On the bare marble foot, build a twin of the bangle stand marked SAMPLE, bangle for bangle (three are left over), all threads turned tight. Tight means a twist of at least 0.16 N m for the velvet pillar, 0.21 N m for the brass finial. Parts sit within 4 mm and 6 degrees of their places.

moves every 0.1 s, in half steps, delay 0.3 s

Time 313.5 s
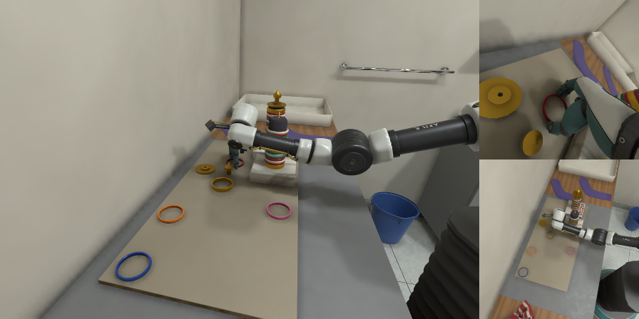C527 R498603449500600500488500599064t515509624i524588625m506587625r490541565l478540558e575566392

R504502496t501506500m500496500r500500497l500500498
R504498496t501505500i499497500r500501498l500501498
R504496496l500501499
R504490496
R504484496t500504500m500497500
R504474496m500497500r500500501l500500501
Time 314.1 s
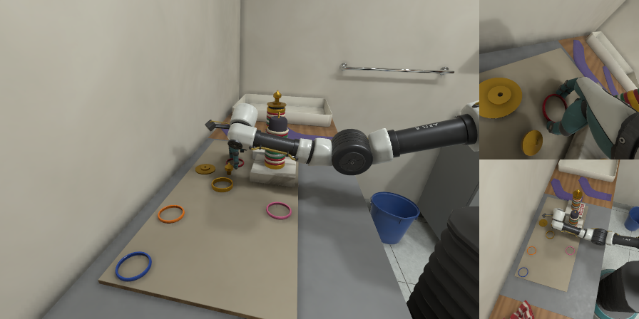C527 R498603449500600500488500599064t515509624i524587625m506587625r490541560l479540554e575566392

R504466498i500498500
R504448498500496500500t500505500
R506428498500490500500
R514404497500478500500
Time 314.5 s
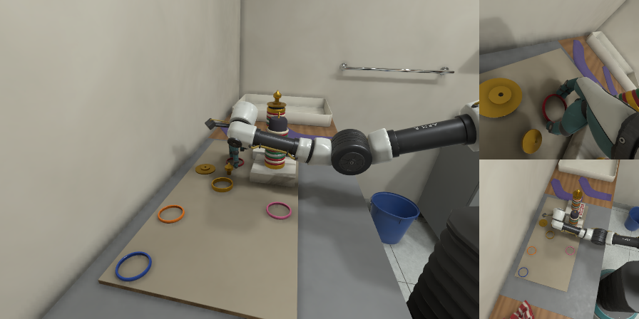C527 R498601449500600500488500599064t516508624i524587625m506587625r490542559l478541554e575566392

R524386499500468500500
R534380504500460500500
R537386510500458500500
R539394516500456500500
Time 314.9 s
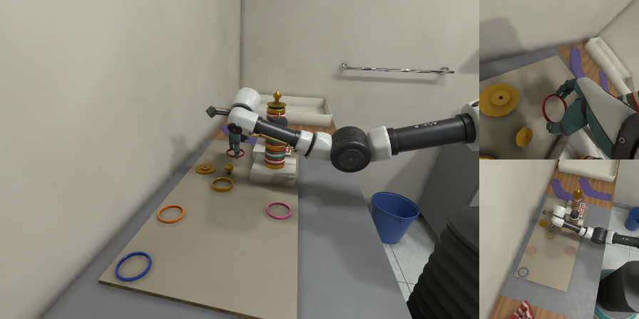C527 R499590449500600500482500598064t516508624i524587625m506587625r490541560l478541554e575564394

R537404520500454500500
R539412522500454500500
R539422522500456500500
R539428518500456500500
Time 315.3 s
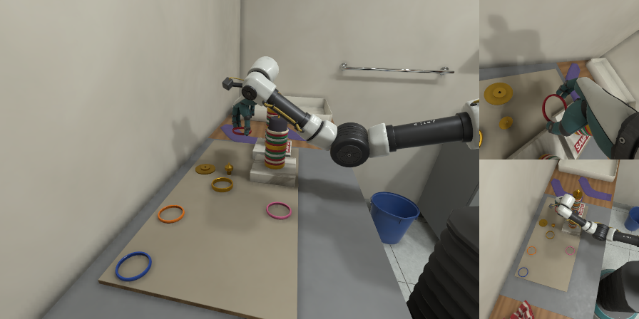C527 R505569451500600500457500590064t516508624i524587625m506587625r490541560l478541554e578564401

R537432512500456500500
R538438504500454500500
R538444494500454500500
R539450484500456500500
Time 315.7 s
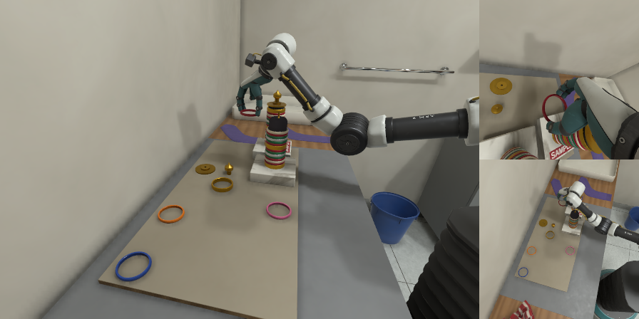C527 R513553456500600500430500571064t516508624i524587625m506587625r490541560l478541554e583558413

R539456472498456500500
R542464460498456500500
R541472446498456500500
R543484432500456500500
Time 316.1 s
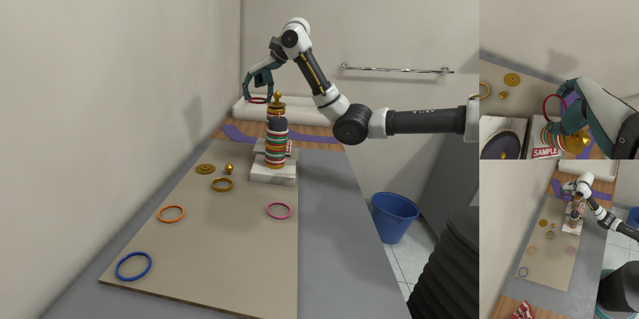C527 R519544455500600501412500548064t516508624i524587625m506587625r490541560l478541554e588555421

R542494418500456500500
R538510418498456500500
R530528426498460500500
R522532449496472500500
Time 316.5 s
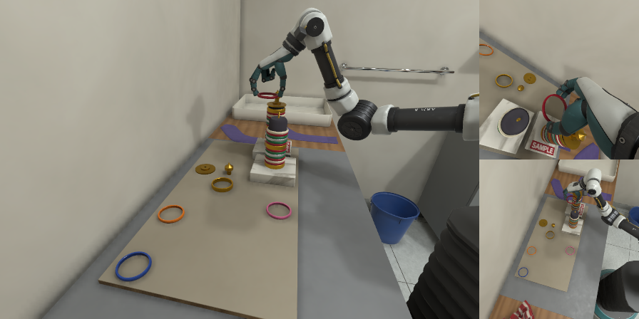C527 R526540446500600501403500525064t516508624i524587625m506587625r490541560l478541554e594555427

R511520471
hold
hold
hold
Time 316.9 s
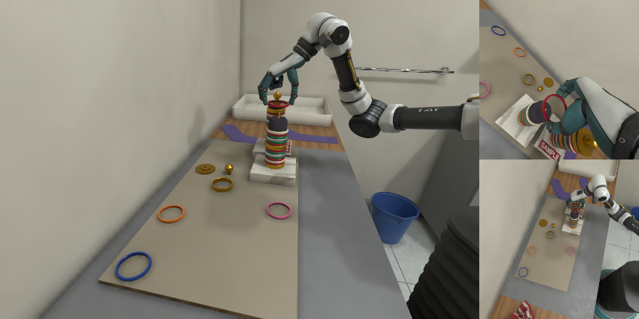C527 R532544433500600501400500499064t516508624i524587625m506587625r490541560l478541554e608556436

hold
hold
R504514494500498500500
R504530492
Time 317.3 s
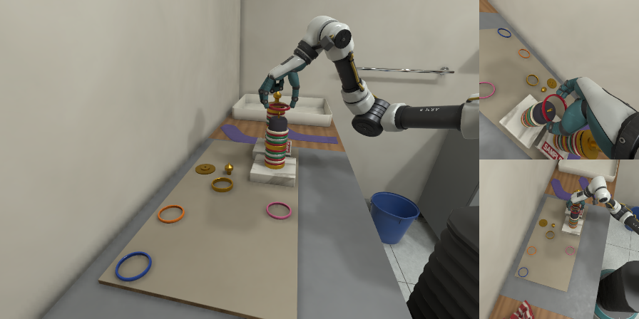C527 R532545432500600500400500498064t516508624i524587625m506587625r490541560l478541554e609556437

R504542492t499505500i500498500
R502540496
R502538496
R502534498
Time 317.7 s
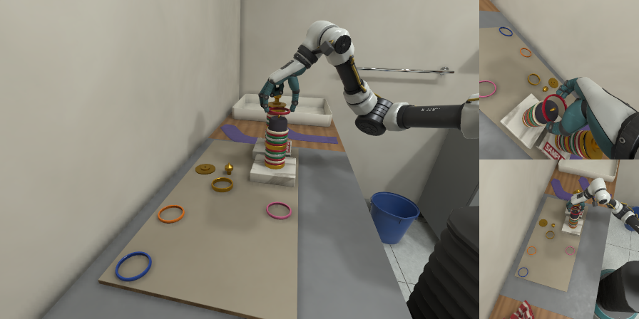C527 R532549432500600500400500497064t516508624i524587625m506587625r490541560l478541554e613556439

R502532498
R500528498t500504500m500498500
R500516498t500501500i500499500m500499500
Rt500499500i500501500m500501500
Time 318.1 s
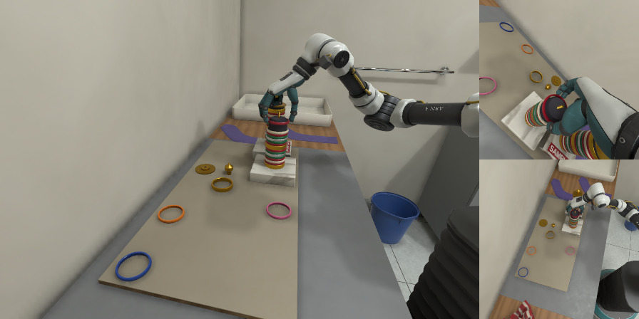C527 R533557431500600500400500497064t515508624i524587625m506587625r490541560l478541554e622554443

Rt500497500i500504500m500503500
Rt500495500i500506500m500506500
R502496498t500494500r500500502l500500502
Ri500502500m500503500
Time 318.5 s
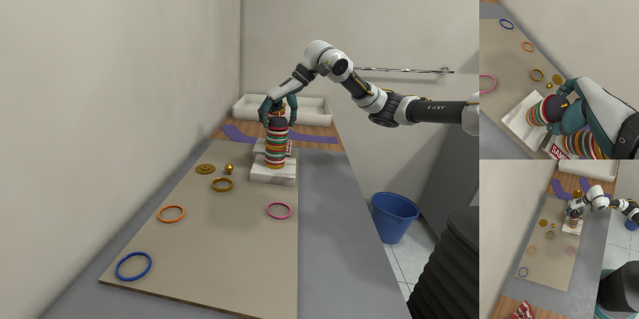C527 R533560431500600500400500497066t515507624i524588625m506587625r490541560l478541554e626552445

Rt500498500
Rr500500502l500500502
hold
Rr500500502
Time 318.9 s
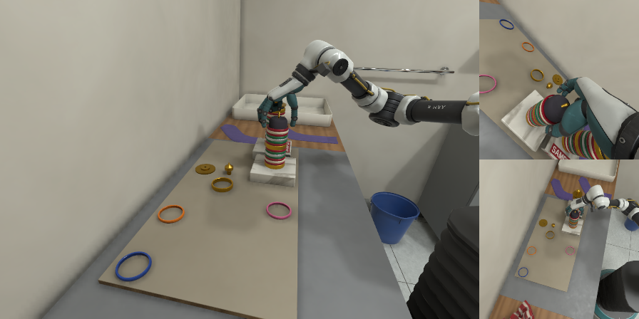C527 R533560431500600500400500497077t515501624i524593625m506593625r490541562l478541557e626551445

Rr500500502l500499501
hold
Rr500499501
R500486492500502500500r500499501l501499501
R499466482500504500500
R488462463498506502500
R473478443498506500500
R459502430496506500500
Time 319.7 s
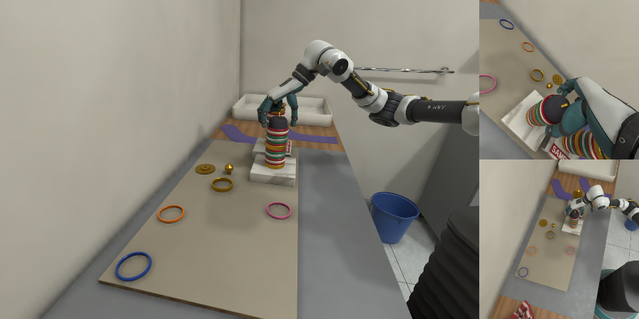C527 R533560431500600500400500497077t515501624i524593625m506593625r490541565l478540559e625552444

R440524429496506498500
R427540435496508500500
R417552444498510500500
R412558454502510500500
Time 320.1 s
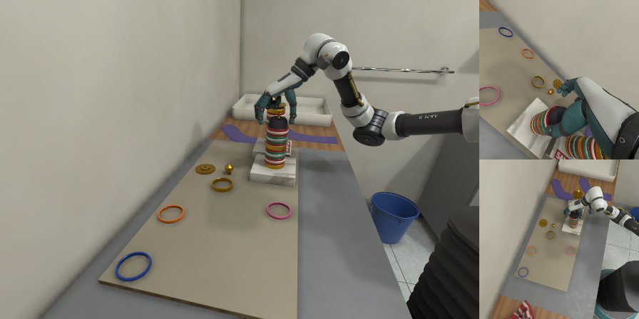C527 R528556423499600498400499501077t515501624i524593625m506593625r490540566l479539559e607566431

R408562466504512500500
R407566477504512500500
R411570488504514500500
R418574496506516500500
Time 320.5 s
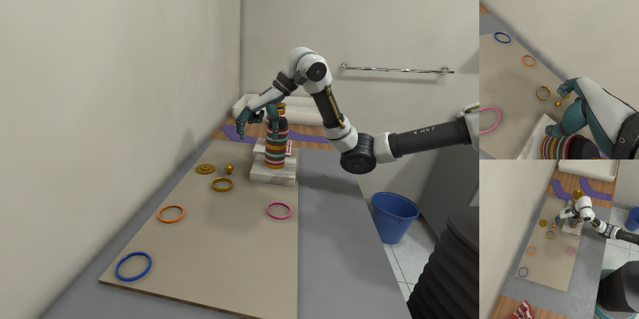C527 R513565412499600495400500507077t515501624i524593625m506593625r490540566l479539559e590576407

R430584505508516502500
R446588509508514502500
R469584512506512502500
R486570509
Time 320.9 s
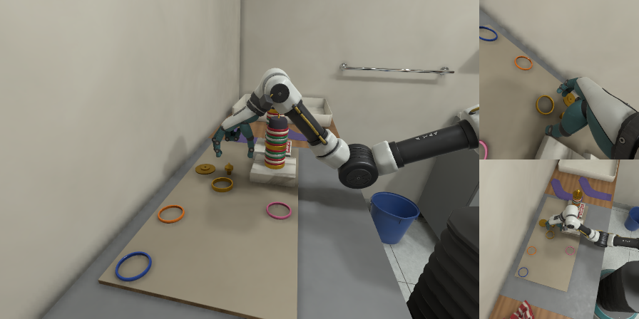C527 R497578409501600497401501515077t515501624i524593625m506593625r490540566l479539559e582577392

R498542506
R502516502
R502500500
hold
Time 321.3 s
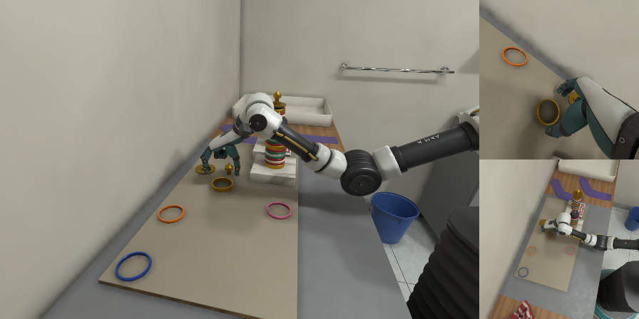C527 R489594411500600500403500523077t515501624i524593625m506593625r490540566l479539559e582580387

hold
R502512500
R504524500
R504534500
R502530498t500505500i500494500m500494500
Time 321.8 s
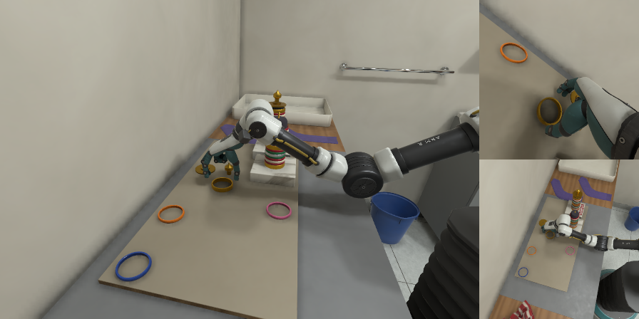C527 R489596411500600500403500523077t515501624i524593625m506593625r490540566l479539559e583580387

R502524498i500490500m500490500
R502516498t500505500i500495500m500495500
Rt500505500i500495500m500495500
Rt500503500i500499500m500499500
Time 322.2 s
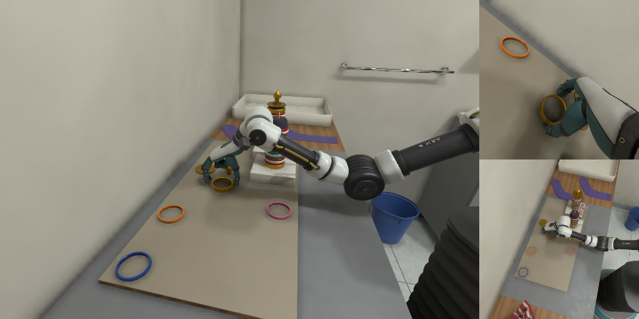C527 R489602411500600500403500523075t515502624i524591625m506592625r490540566l479539559e584582387

Rt500508500i499496500m500496500r500500498l500500498
Rr500500497
Rm500495500l501500497
Rt500508500i500496500r500500497
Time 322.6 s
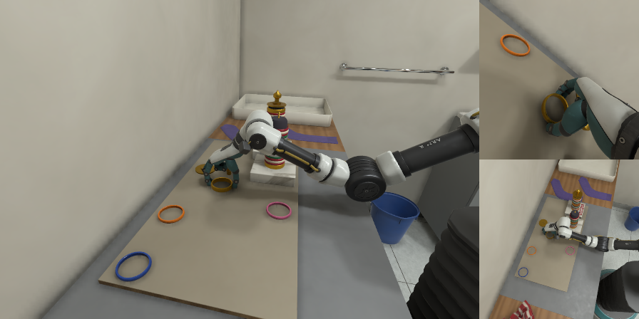C527 R489603411499600501403499523066t515505624i524586625m506587625r490540566l479539559e585583387

Rr500500497l501501498
Rl500500498
Rr499500497l500500498
R504502498r499501498l500501498
R504500498t500507500
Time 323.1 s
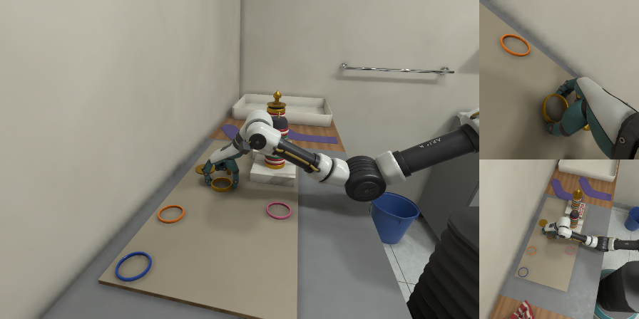C527 R489603411499600501403499523065t515506624i524585625m506586625r491540561l479539556e585583387

R504494498m500496500l500501499
R504488498t501506500r500501499
R504478498r500501500
R504466498
R504448498
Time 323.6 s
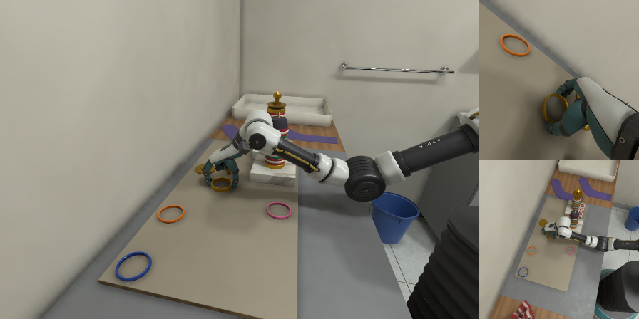C527 R489603411500600501403500523064t515506624i524585625m506585625r490541559l478541553e585583387

R504430498
R504410498500498500500
R508392496500496500500
R512382497500494500500
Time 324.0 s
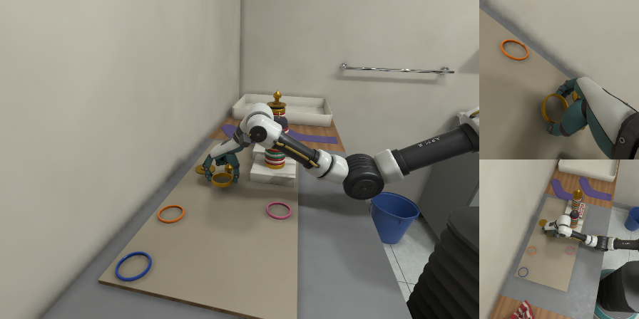C527 R489597411500600500403500523064t515506624i524585625m506585625r490542559l479541553e584582387

R518376503500492500500
R523378513500492500500
R527382527500490500500
R532388540500488500500
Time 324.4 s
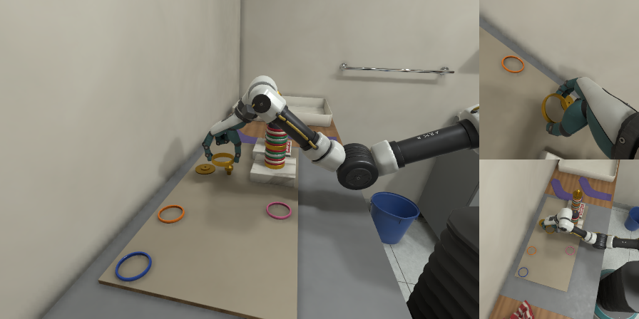C527 R490578411499600501402499520064t515506624i524585625m506585625r490542559l479541553e579574388

R537398556500486498500
R543410570500486498500
R550424580498488500500
R558436583498488500500
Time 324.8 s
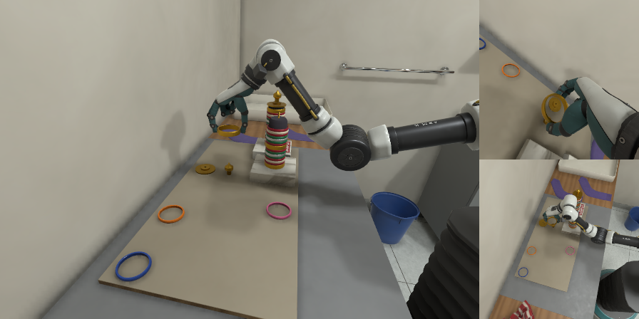C527 R496554418500600501401500512064t515506624i524585625m506585625r490542559l479541553e574560396

R568446585500490500500
R584458570500490500500
R600470547500492502500
R607486511500492502500
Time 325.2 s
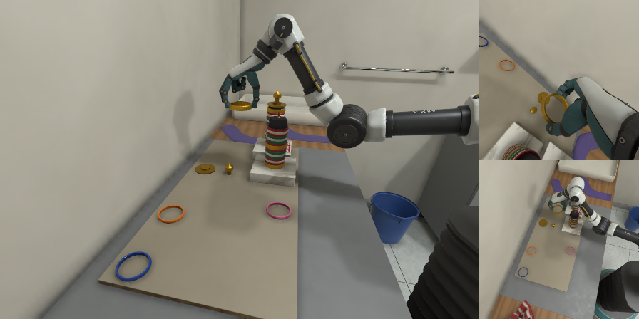C527 R504544432500600500400500505064t515506624i524585625m506585625r490542559l479541553e576552405

R605502475500494500500
R586520452
R560534449498496498500
R532534460
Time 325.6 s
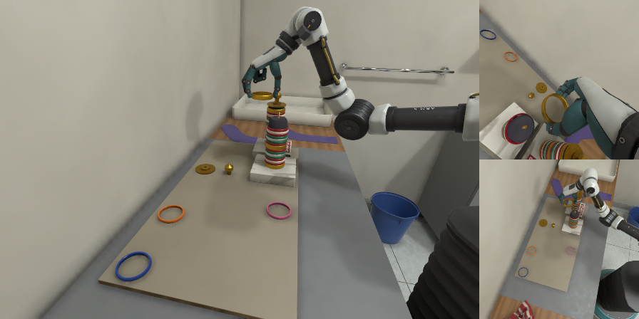C527 R522539440499600501400499500064t515506624i524585625m506585625r490542559l479541553e589553422

R513520477t499506500l500500501
hold
hold
R502496498
